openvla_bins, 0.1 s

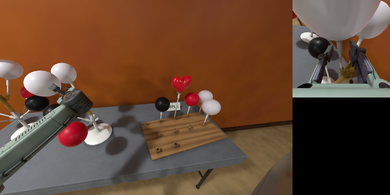R -427 -13 517, -74 -13 66, 48 -79 39, 42. Base. Camera 643, 0 -85 -52

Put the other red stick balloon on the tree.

133 129 123 128 128 128 73 128 128 128
